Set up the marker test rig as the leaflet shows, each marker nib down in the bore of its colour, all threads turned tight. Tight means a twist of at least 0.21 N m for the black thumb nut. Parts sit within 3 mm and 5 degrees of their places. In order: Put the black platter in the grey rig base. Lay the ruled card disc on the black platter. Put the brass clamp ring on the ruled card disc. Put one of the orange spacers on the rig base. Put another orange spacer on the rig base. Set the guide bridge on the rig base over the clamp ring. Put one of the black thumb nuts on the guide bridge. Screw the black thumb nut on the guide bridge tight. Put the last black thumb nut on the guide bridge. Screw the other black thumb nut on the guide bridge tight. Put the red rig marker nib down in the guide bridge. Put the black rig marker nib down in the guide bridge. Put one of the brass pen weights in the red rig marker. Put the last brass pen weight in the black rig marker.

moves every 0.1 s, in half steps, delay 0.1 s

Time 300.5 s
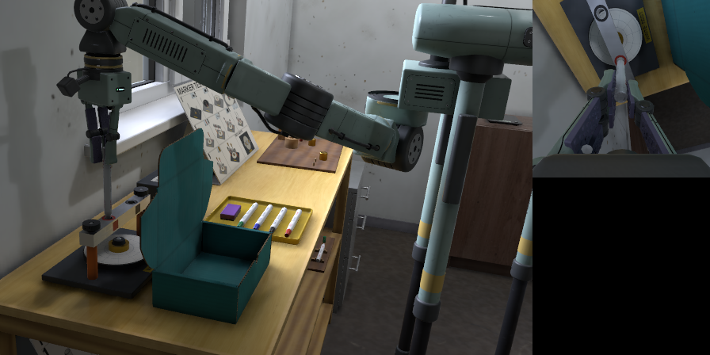C519 R434572481501600500581499441012e517543476

hold
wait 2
R500502500
R500506500
R500510500e503498497
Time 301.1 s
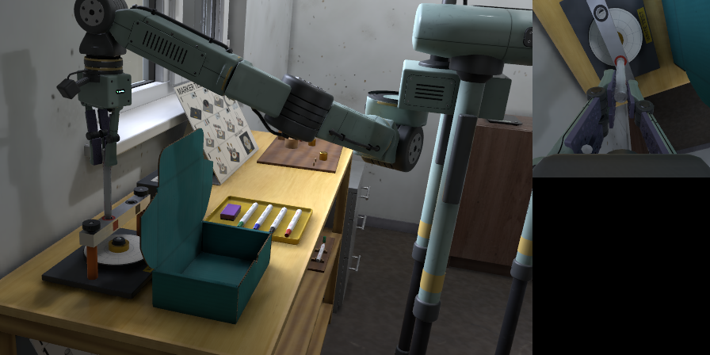C519 R434572481501600500581499441012e517543476

R500510500
R500510500
R500512500502500499500
R500500500500500500500
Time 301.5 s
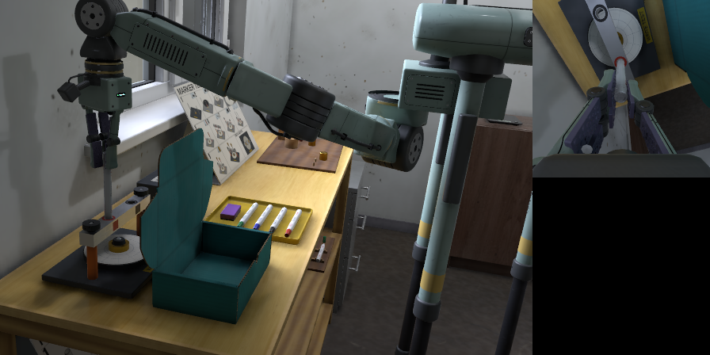C519 R434573482501600500581499441012e518543475

hold
R498500499500500500500
R500500500
R500500500
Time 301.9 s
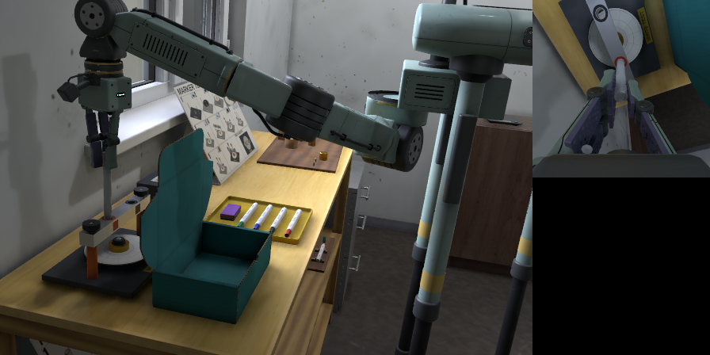C519 R434573482501600500581499441012e518543475

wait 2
R501500502
R499500502
hold
R498502499
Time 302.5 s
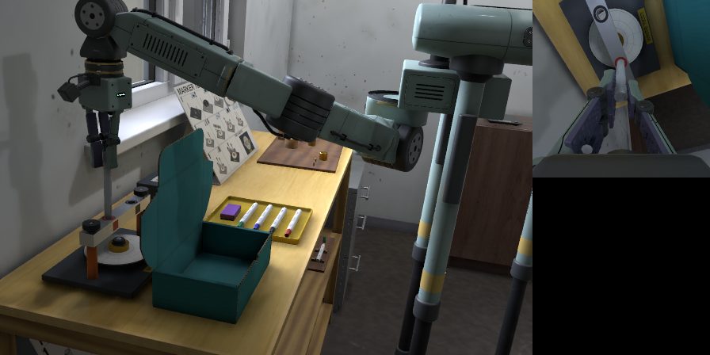C519 R434573482501600500581499441012e518544475

hold
R499500496
hold
R503500497
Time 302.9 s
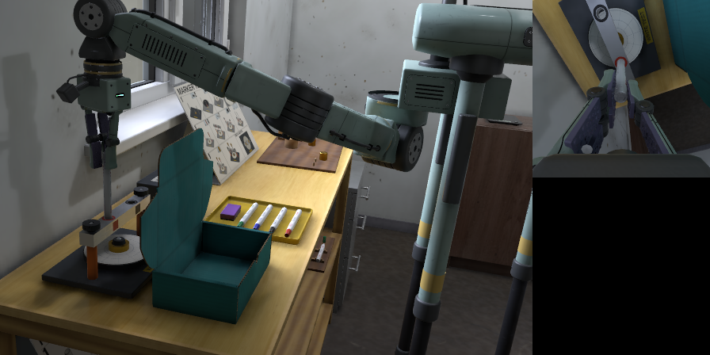C519 R434574482501600500581499441012e518544475

R504500499
R504500501
R503500503
R501500504
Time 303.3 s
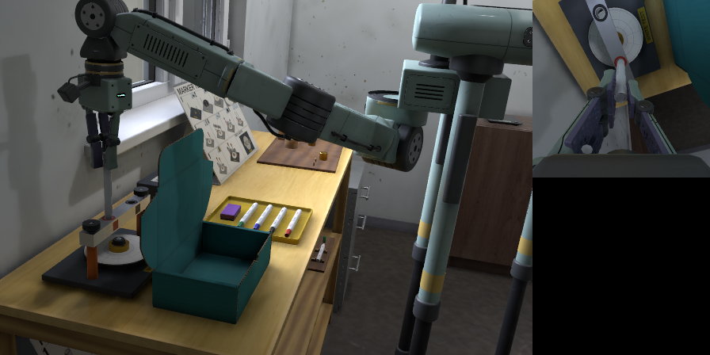C519 R434574481500600500581500441012e518544475

R499500502
R497502503
R498502501
R499502498
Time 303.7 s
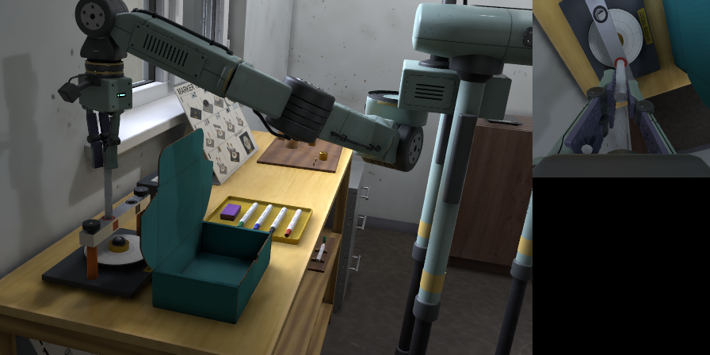C519 R434574482501600500581499441012e518544475

R499506498
R499508498
R500508500
hold
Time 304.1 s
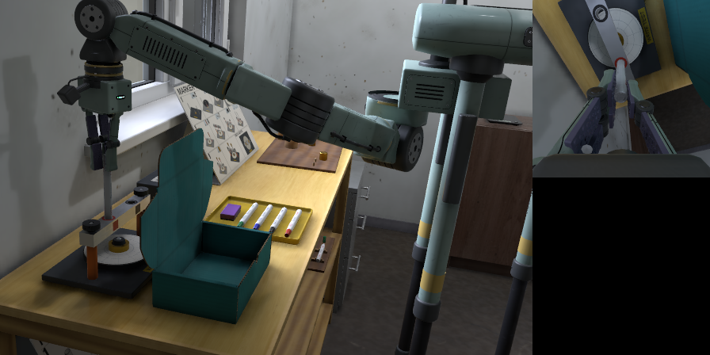C519 R434575482501600500581499441012e518544475

hold
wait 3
R501500498
hold
hold
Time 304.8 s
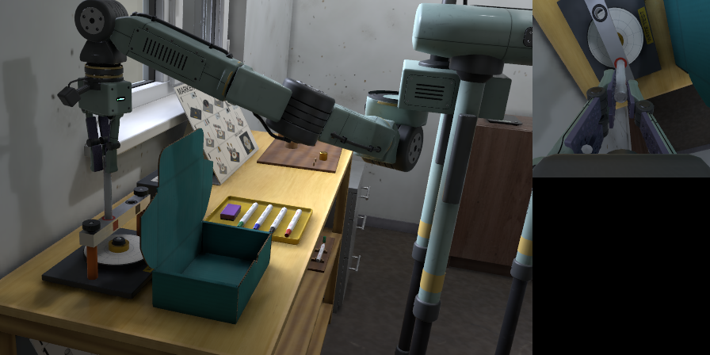C519 R434575482501600500581499441012e518545474

hold
R500510500
R500522500
R500538500
R500546500e505518488
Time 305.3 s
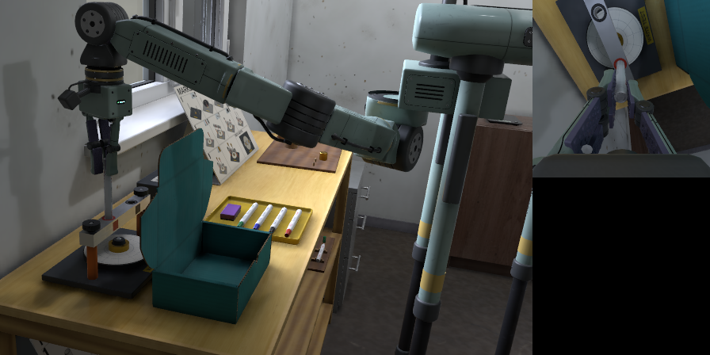C519 R434577481501600500581499441012e519546474

R500544500
R500534500
R499524498
R499516498500500500513
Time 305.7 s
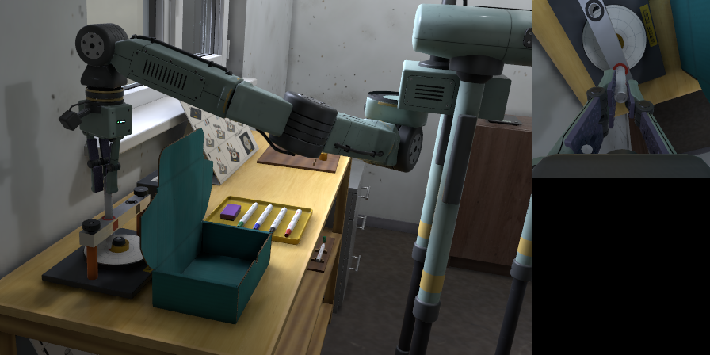C519 R434586482501600500581499441012e520550471

hold
R500502500
hold
hold
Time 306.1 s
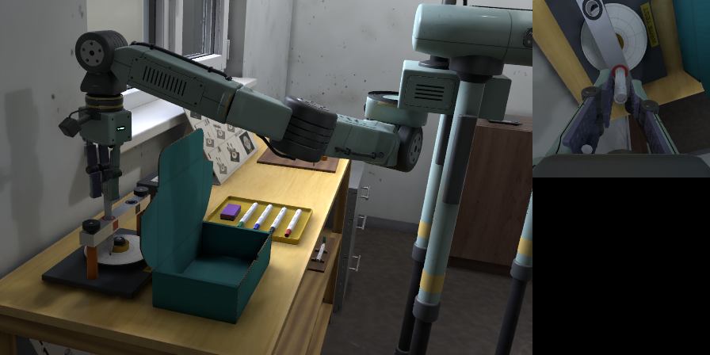C519 R434588481501600500581499441024e520551471

hold
R500486500
R500470500
R501454502500500500503
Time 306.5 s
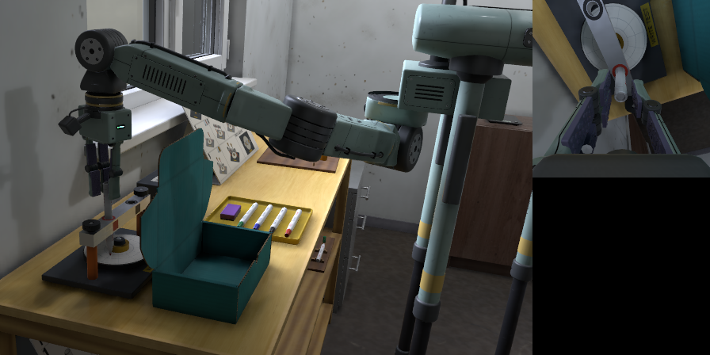C519 R434586481501600500581499441025e520551471

R502452508
R510460528e502472508
R520474555e513468501
R531484581e520466496
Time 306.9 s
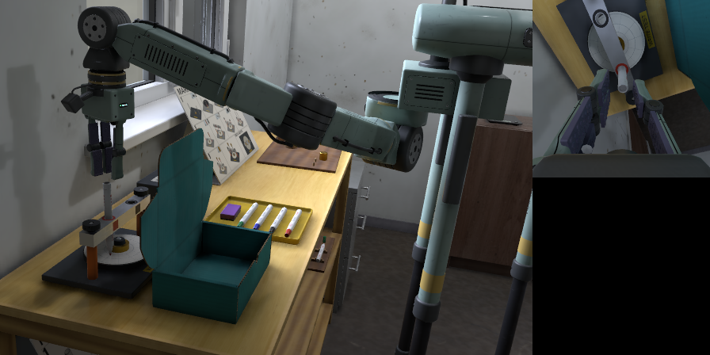C519 R435578484501600500581499441028e519546473

R536488596e516474498
R540492605e508486500
R539492607e500488506
R539494607e496488509
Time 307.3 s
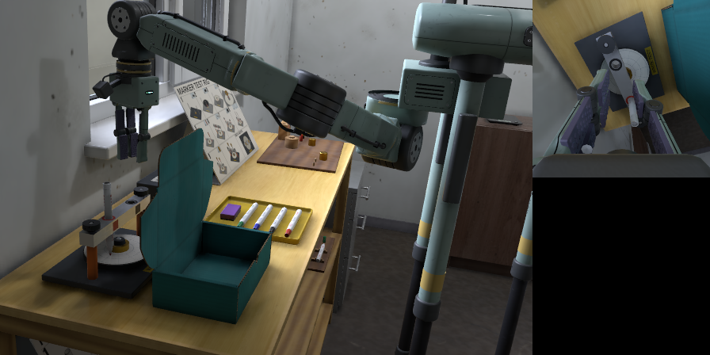C519 R443575505501600499581499441028e522541473

R539494609e491490513
R541496607e485488519
R539494607e482486524
R539494607e480484526
